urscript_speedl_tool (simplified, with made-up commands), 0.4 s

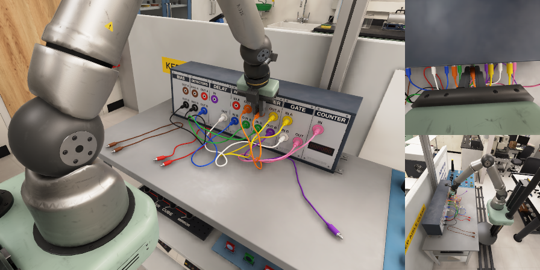R 182 342 696, 22 92 32, 83 0 -57, 11. Base. Camera 1306, 0 53 85, 100 -1 0

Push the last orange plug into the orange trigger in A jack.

speedl(in_tool([-0.002, 0.000, 0.004, 0.00, 0.00, 0.02]), a=5)
rq_move(194)
set_base([0.000, 0.000, 0.000])
